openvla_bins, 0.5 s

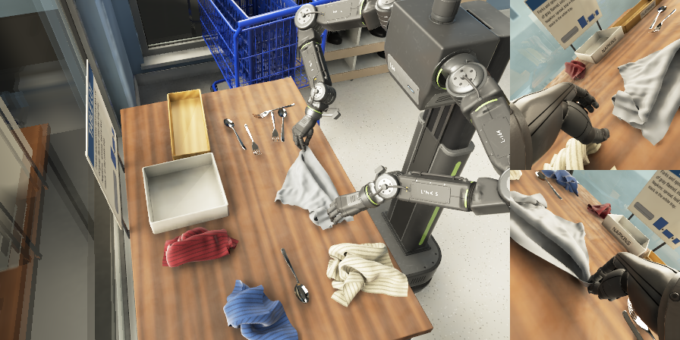R 179 -81 1509, 10 76 65, -83 42 -37, 0, tips 12 40 103, 19 44 106, 4 41 107, -11 39 102, -23 40 92. L 259 128 1226, 2 57 82, 100 -1 -2, 39, tips 12 -13 104, 17 -65 105, 3 -65 105, -10 -66 102, -24 -67 92. Base. Camera 1906, -3 -67 -74

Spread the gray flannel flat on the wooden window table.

128 128 128 128 128 128 0 128 128 128 128 128 128 128 128 128 128 128 128 128 128 128 119 132 138 123 162 170 58 129 117 126 128 134 127 128 132 127 128 130 128 128 130 128 128 128 128
